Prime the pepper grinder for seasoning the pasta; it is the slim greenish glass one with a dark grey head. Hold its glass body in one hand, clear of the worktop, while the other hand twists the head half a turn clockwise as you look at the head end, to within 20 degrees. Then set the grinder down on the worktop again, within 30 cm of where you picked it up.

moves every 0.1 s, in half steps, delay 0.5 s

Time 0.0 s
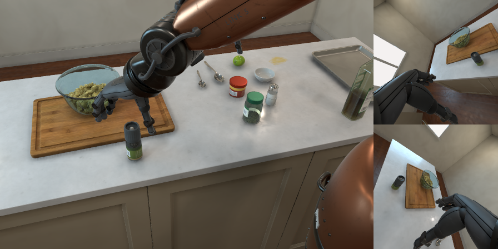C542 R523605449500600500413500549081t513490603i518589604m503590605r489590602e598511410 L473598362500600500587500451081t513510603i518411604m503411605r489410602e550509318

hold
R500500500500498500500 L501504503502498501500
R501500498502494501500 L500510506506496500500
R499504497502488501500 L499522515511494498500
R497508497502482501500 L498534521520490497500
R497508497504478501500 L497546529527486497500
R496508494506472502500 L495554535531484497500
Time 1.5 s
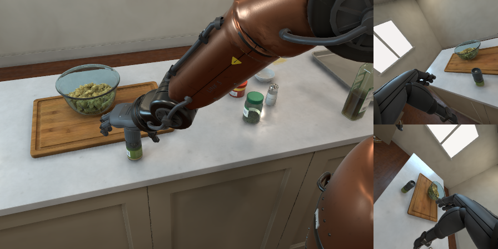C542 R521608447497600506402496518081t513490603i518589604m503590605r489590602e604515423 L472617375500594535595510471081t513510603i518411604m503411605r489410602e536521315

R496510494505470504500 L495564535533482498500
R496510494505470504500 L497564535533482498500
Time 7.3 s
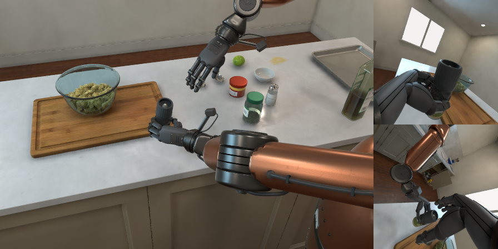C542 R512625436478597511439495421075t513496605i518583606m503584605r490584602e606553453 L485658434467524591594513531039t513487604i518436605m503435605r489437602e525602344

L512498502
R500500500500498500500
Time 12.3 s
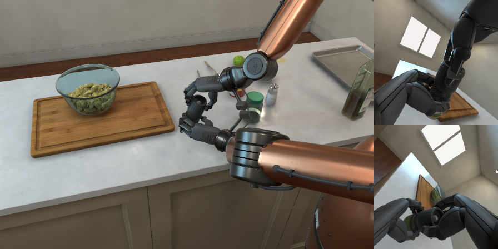C542 R508646438476595518408472527040t512512604i518564605m503566606r489560602e584546436 L504659439466517593593520531039t511488604i518437606m504436605r489437602e532607351

R503500497478592517500
R503500497476590517500e477540487 Lt507474494m500507498
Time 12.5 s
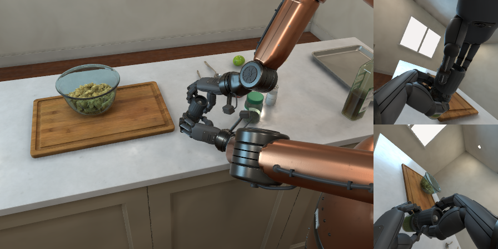C542 R508646438476595518425469559040t513513604i518564605m503566606r489560602e579547432 L504659439466517593593520531039t510488604i518438606m504436605r489437602e532607351

R503500499477590515500
R503500499482574513500
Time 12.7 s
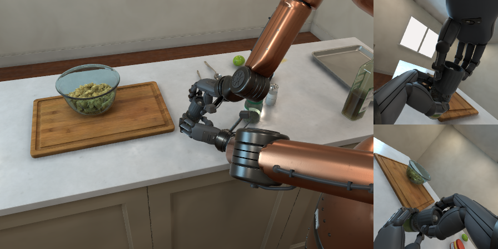C542 R508646438476595519453472584040t513512604i518564605m503565606r489559602e575550430 L504659439466517593593520531039t510488604i517438605m504436605r490437602e532607351

R503500497488548508500
R503500499492526505500t500521496
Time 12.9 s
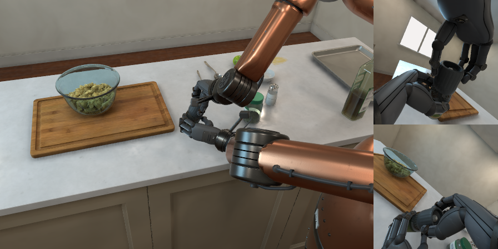C542 R508646438476595519487478597040t514512604i518564605m503565606r489559602e572553427 L504659439466517592593520531039t511488604i517438605m504436605r490437602e532607351

hold
R503500499500502500500
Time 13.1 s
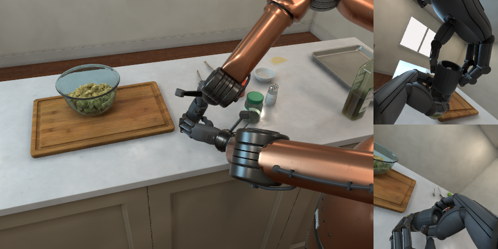C542 R508646438476595519522487597040t514512604i518564605m503565606r489559602e569557425 L504659439466517592593520531039t511488604i517438605m504436605r490437602e532607351

R503500499
hold
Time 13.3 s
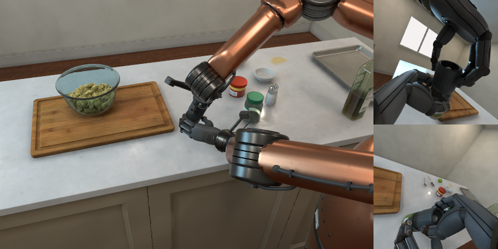C542 R508646438476595519550495586040t514512605i518564605m503565606r489559602e567561424 L504659439466517592593520531039t512488604i517438605m504436605r490437602e532607351

Rt499511499i500494499m500496499r500499500
Rt500501500i500500501m500500501r500500501
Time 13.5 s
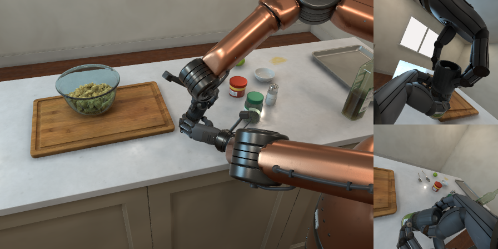C542 R508646438476595519559499580040t514512605i518564605m503565606r489559602e567563424 L504659439466517592593520531039t512488604i517438605m504436605r490438602e532607351

Rt500498500i500502500m500502500r500502500 Lt506473493i500510498r500503499
Rt500497500i500504500m500504500r500505500
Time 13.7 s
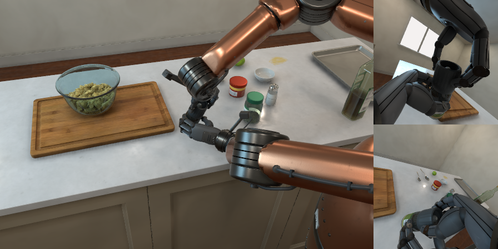C542 R508646438476595519561499580040t514512605i518564605m503565606r489559602e567563424 L504659439466517592593520531039t512488604i517438605m504436605r490438602e532607351

Rt499493499i500510499m500509499r500512500
Ri500508500m500507500r500512500
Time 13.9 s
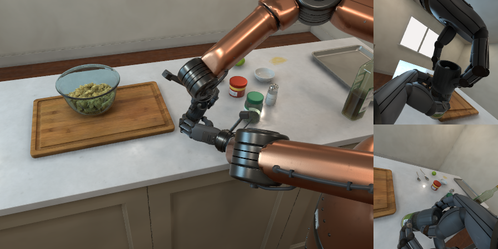C542 R508646438476595519561499579040t514512605i518564605m503565606r489559602e567563423 L504659439466517592593520531039t512488604i517438605m504436605r490438602e532608351

Rt498495500r500510500 Lt500475494i500513498m500508498
Rt499499500m500501500
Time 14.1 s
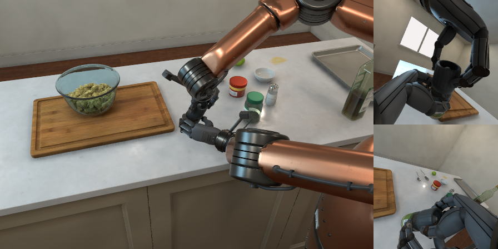C542 R508646438476595519561499579041t513511605i518564606m503565606r489559602e567563423 L504659439466517592593520531039t512488604i517438605m504436605r490438602e532608351

R503490499500496500500t499491501i500511500m500512500r501512500
R506478496500492500500t500487499i500513499m500516499r501513500
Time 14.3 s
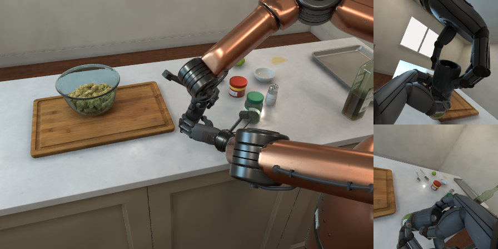C542 R508646438477595519561499580046t515508605i518566606m503567606r489561602e567563423 L504659439466517592593520531039t515488604i517437605m504436605r490438602e532608351

R512458496500484500500 Lt498475494i500514497
R519434501500472500500i500506498r500507500
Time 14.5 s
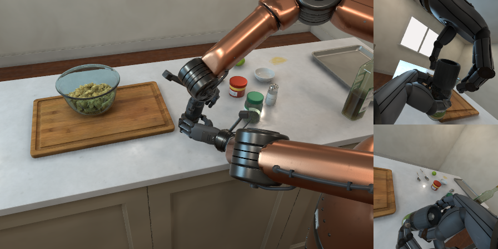C542 R508646438477595519560499580056t514504604i518573605m503573606r489569602e567563424 L504659439465517592593520531038t517487604i517436605m504436605r490439602e532607351

R525420512500466500500m500502500r500505500 L499498497498500499500
R529418526500466500500e567426538 L491498495497500497500
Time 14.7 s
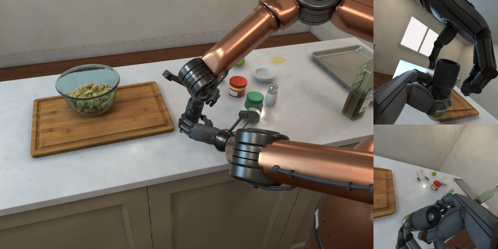C542 R508646438477595519560499580059t513502604i518574606m503574606r489574602e567563424 L504659439466517592593519531038t517487604i517436605m503436605r490439602e532607351

R526430538500468500500e569438537 L478504490493500491500
R522450543500472500500 L467514485488500487500
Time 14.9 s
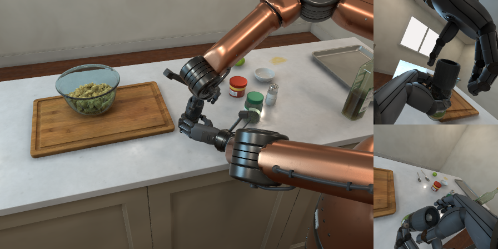C542 R509644437476595518558499582076t512495605i518583606m503583606r490582603e568560424 L504659439466517592593519531038t516487604i517436605m503436605r490439602e532607351

R514468535500480500500 L465530485487498482500
R510480525500488500500 L473544487486498480500
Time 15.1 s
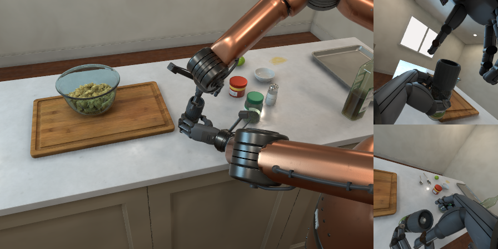C542 R511637437474595516549499587081t513490603i518587605m503589605r490587602e572553427 L504659439466517592593519531038t515487604i517436605m503436605r490438602e532607351

R508490514500494500500 L484550492484500481500
L493546497485500483500
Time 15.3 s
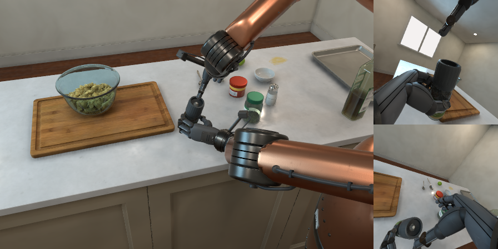C542 R514628440472595512537499593081t513489603i518589604m503590605r490590602e579545431 L503659438466518592593519531038t514487604i517436605m503436605r490438602e531607350

L496540499490500488500t499475494m501508497
R500500500500500500500 L501532498494500493500
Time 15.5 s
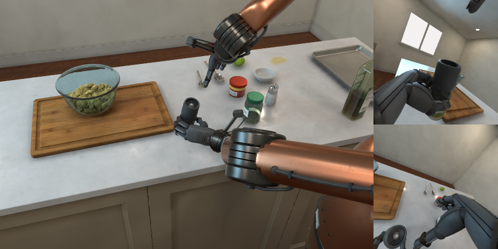C542 R516622445471595509527499596081t513489603i518589604m503590605r490590602e586539434 L500661437467524591594515530038t514487604i517436605m503436605r490438602e529605348

L501526498497500497500
L500516500
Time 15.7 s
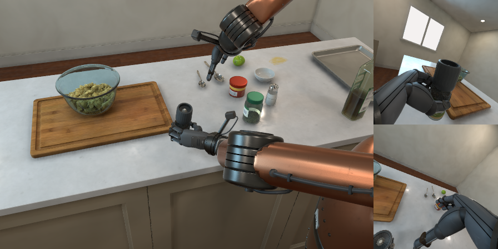C542 R517620447471595508522499598081t513489603i518589604m503590605r490590602e589537435 L496666436468531590595510530038t514487604i517436605m503436605r490438602e528606347

L501508498
L501504498
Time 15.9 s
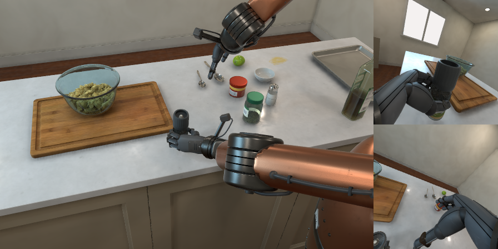C542 R518619448471595507521499598081t513489603i518589604m503590605r490590602e590536435 L495672435470538588595505530038t514487604i517436605m503436605r490438602e529606347

hold
hold
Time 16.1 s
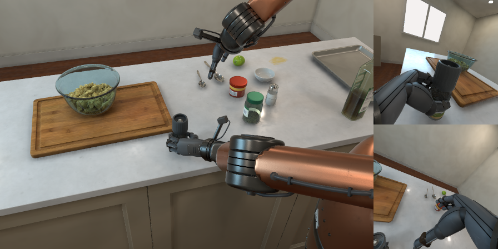C542 R518620448471595507521499598081t513489603i518589604m503590605r490590602e590536435 L495676435472541587595503530039t513487604i517436605m504436605r490438602e530608347

hold
L500498500
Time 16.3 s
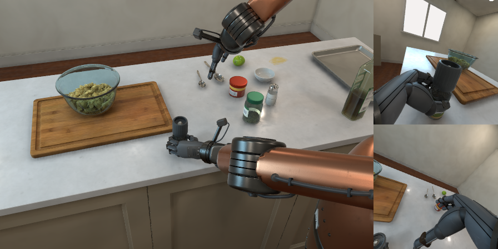C542 R518620448471595507521499598081t513489603i518589604m503590605r490590602e590536435 L495678435472541587595503530039t513487604i518436605m504436605r490438602e531609348

hold
L500500500
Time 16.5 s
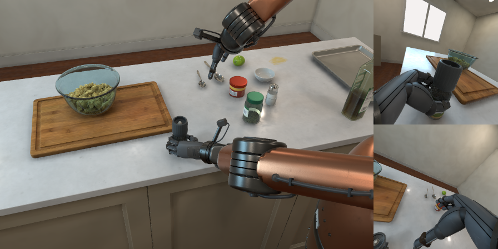C542 R518620448471595507521499598081t513489603i518589604m503590605r490590602e590536435 L495678435472541587595503530039t513487604i518436605m504436605r490438602e531610348

R500498500
L500498500
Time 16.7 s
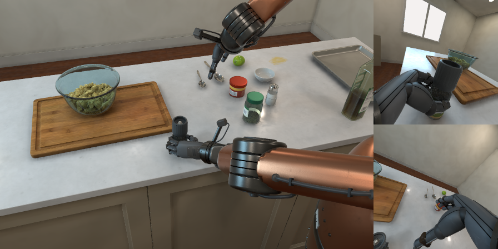C542 R518620448471595507521499598081t513489603i518589604m503590605r490590602e590537435 L495678435472541587595503530039t513487604i518436605m504436605r490438602e531610348

hold
hold
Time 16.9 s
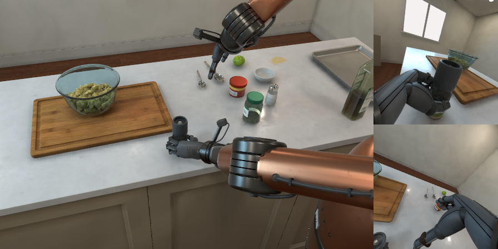C542 R518620448471595507521499598081t513489603i518589604m503590605r490590602e590537435 L495678435472542587595503530039t513487604i518436605m504436605r490438602e531609348

hold
Lt500476494i499512498m500508498r500502500
Lt500488498i500506499m500504499r500501500
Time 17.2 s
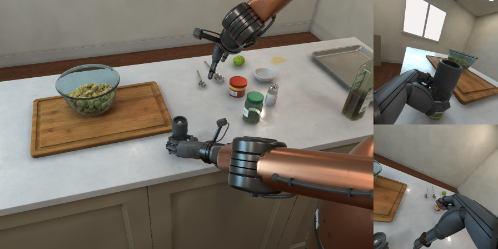C542 R518619448471595507521499598081t513489603i518589604m503590605r490590602e590537435 L495678435472542586595503530039t513487604i518436605m504436605r490438602e531609348

Lt500501500i501500500m500499500r500499500
Lt500502500i500498500m500498500r500498500
Lt500504500i500496500m500496500r500496500
Lt500510500i500488500m500489500r500488500
Li500490500m500491500
Lt500505500i500494500
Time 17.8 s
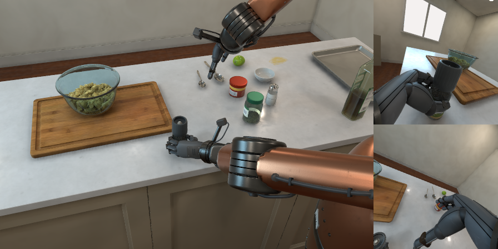C542 R518619448471595507521499598081t513489603i518589604m503590605r490590602e590536435 L495678435472542586595503530039t513487604i517436605m504436605r490437602e531609348

hold
L503502493t500510500i500489500m500488501r500488500
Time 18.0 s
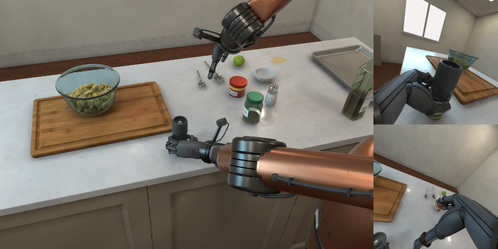C542 R518619448471595507521499598081t513489603i518589604m503590605r490590602e590536435 L495678435472542587595503530042t513490604i518435605m504434605r490436602e531609348

L506502483t500513499m500486501r500485500
L511496470i500492499m500488500
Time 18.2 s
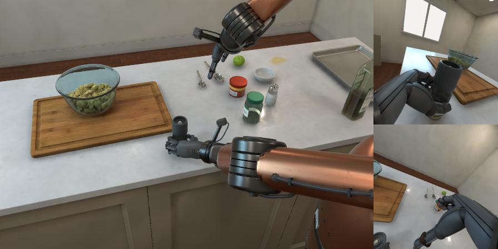C542 R518619448471595507521499598081t513489603i518589604m503590605r490590602e590536435 L495678435472542587595503530050t513493604i518431605m503430605r490432602e531609348

L515488454i500496499m500495499
L518478443
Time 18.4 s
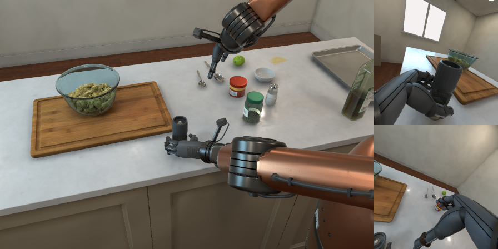C542 R518619448471595507521499598081t513489603i518589604m503590605r490590602e590536435 L495678435472542587595503530061t513498604i518425605m503425605r490425602e531609348

L520466437
L518454441
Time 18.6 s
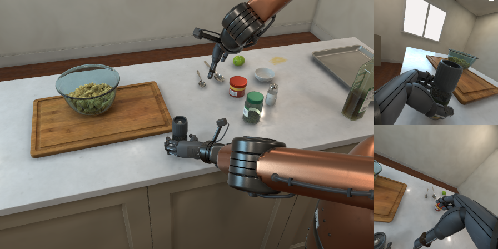C542 R518619448471595507521499598081t513489603i518589604m503590605r490590602e590536435 L495678435472542587595503530066t513500605i518421606m503422605r490422602e530609348

L516444448
L514444458
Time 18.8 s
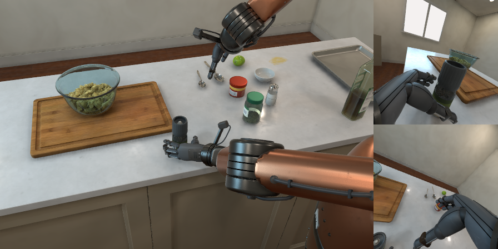C542 R518619448471595507521499598081t513489603i518589604m503590605r490590602e590536435 L496678432472542587595503530081t513509604i518414605m503412606r490411602e529609345

L511452472
L506462483
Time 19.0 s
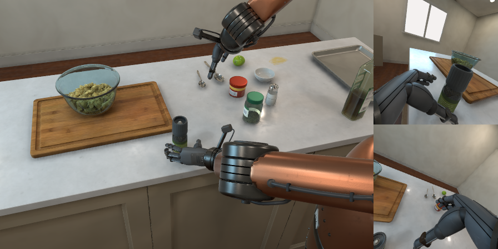C542 R518619448471595507521499598081t513489603i518589604m503590605r490590602e590536435 L498676425472542586595503530081t513511603i518413605m503410605r490410602e525606341

L503474493
L501486496
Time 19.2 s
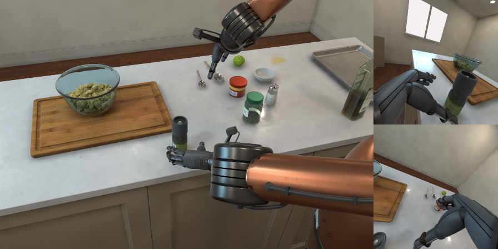C542 R518619448471595507521499598081t513489603i518589604m503590605r490590602e590536435 L500671419472542587595503530081t513511603i518411604m503410605r490410602e521601336

hold
hold
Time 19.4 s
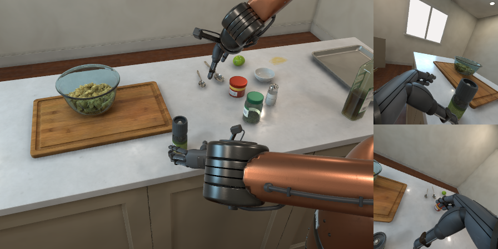C542 R518619448471595507521499598081t513489603i518589604m503590605r490590602e590536435 L502664414472542586595503530081t513511603i518411604m503410605r490410602e518596332

hold
hold
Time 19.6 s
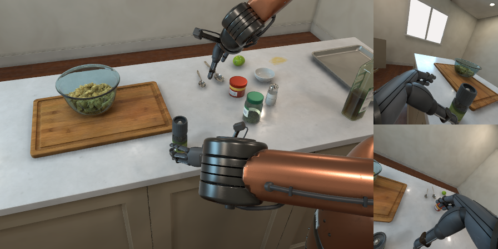C542 R518619448471595507521499598081t513489603i518589604m503590605r490590602e590536435 L503660412472542586595503530081t513511603i518411604m503410605r490410602e516592330

hold
hold
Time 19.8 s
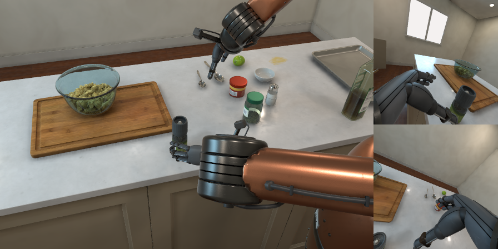C542 R518619448471595507521499598081t513489603i518589604m503590605r490590602e590536435 L503659411472542587595503530081t513511603i518411604m503410605r490410602e516591329

hold
hold
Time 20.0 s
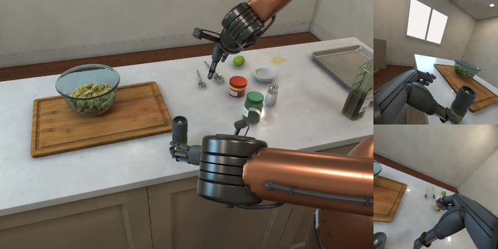C542 R518619448471595507521499598081t513489603i518589604m503590605r490590602e590536435 L503658411472542587595503530081t513511603i518411604m503410605r490410602e516591329

hold
hold
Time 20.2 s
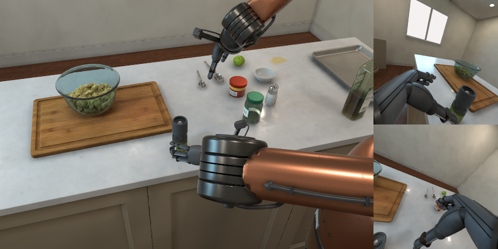C542 R518619448471595507521499598081t513489603i518589604m503590605r490590602e590536435 L503659411472541587595503530081t513511603i518411604m503410605r490410602e516591329

hold
hold
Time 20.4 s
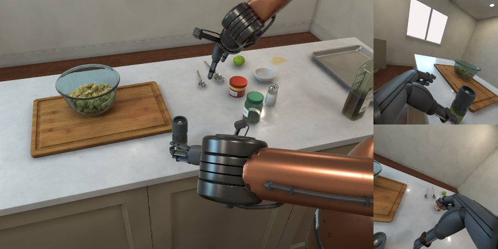C542 R518619448471595507521499598081t513489603i518589604m503590605r490590602e590536435 L503659411472541587595503530081t513511603i518411604m503410605r490410602e516591329

hold
